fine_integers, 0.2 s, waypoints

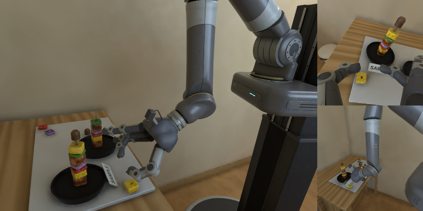R 570 208 94, 77 27 -58, 43 -89 17, 47, tips 0 -36 158, 30 121 160, 0 34 160, -30 124 157. Base. Camera 548 671 443, -13 -93 -35, -99 11 7
57040,20780,9436,-26425,-7341,-14121,4719,0,-3624,15765,3034,12102,16028,0,3425,16032,-3034,12430,15719,0,0,0

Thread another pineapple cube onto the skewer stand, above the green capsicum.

55780,21422,7134,-26473,-7011,-14370,4754,0,-3704,15766,3034,12537,15602,0,3432,16022,-3034,12456,15695,24,0,1
